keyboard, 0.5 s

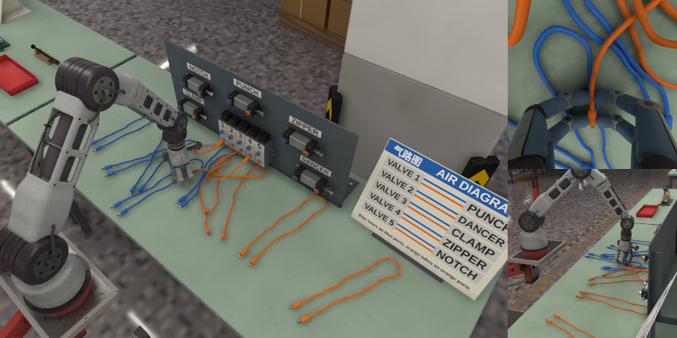R -287 1089 944, -2 100 -9, 48 -7 -88, 2, tips 18 -9 129, 18 9 129, -18 11 130, -18 -12 130. Base. Camera 1089, -2 74 67, 100 2 0

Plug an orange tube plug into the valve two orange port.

> d5 r41 s11 i1 q5 j1 x2
